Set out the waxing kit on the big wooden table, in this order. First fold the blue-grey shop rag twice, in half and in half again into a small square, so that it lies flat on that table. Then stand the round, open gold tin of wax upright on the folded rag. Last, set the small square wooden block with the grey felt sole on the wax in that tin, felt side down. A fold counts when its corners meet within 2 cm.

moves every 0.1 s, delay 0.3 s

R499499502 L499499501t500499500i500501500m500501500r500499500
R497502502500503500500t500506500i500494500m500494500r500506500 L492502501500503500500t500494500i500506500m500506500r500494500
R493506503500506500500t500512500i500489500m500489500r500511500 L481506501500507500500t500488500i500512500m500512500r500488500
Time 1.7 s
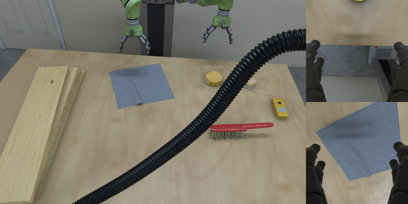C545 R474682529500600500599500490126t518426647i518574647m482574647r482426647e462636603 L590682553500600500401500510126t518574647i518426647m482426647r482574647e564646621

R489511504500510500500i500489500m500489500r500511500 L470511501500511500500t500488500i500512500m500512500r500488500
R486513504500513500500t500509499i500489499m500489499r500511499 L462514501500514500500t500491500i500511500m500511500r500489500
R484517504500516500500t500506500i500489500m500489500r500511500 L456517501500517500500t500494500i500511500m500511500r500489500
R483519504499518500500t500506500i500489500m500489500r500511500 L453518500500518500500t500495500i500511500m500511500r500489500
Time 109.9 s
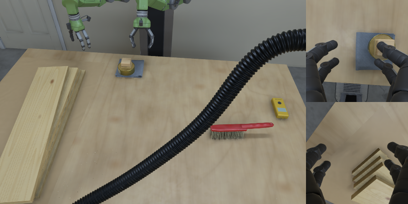C545 R393691558500600500566500425109t518437646i518562646m482563646r482438646e427646625 L484684541498591459400500505070t518543646i518457647m482457646r482543646e525657625

hold
hold
hold
hold
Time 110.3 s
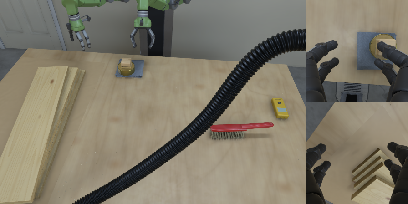C545 R393691558500600500566500425109t518437646i518562646m482563646r482438646e427646625 L484684541498591460400500505070t518543646i518457647m482457646r482543646e525657625

hold
hold
hold
hold
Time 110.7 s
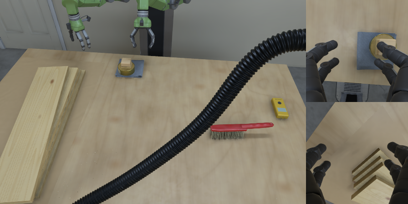C545 R393691558500600500566500425109t518437646i518562646m482563646r482438646e427646625 L484684541498591460400500505070t518543646i518457647m482457646r482543646e525657625

hold
hold
hold
hold
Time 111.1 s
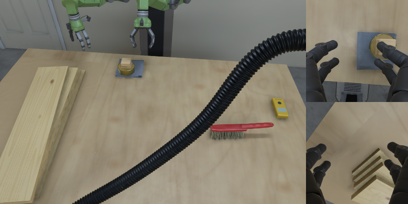C545 R393691558500600500566500425109t518437646i518562646m482563646r482438646e427646625 L484684541498591460400500505070t518543646i518457647m482457646r482543646e525657625

done
